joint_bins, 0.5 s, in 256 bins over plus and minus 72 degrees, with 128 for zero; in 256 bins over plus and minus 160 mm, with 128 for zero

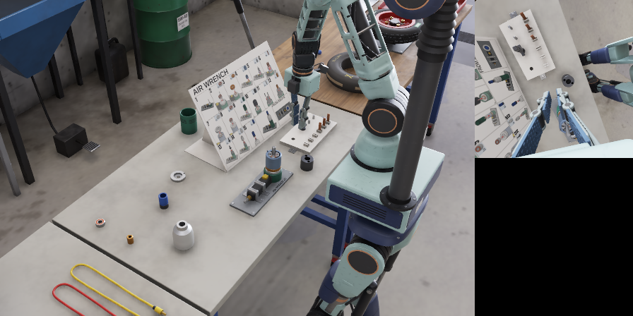R joints -11 23 -39 132 28 33 49, 349 -140 982, 0 1 -100, -99 15 0, 16. Torso joints 447. Base. Camera -330 1188 2029, 44 -64 -63, -83 -56 -1

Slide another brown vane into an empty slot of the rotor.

165 133 151 117 116 127 43 31 128 128 128 128
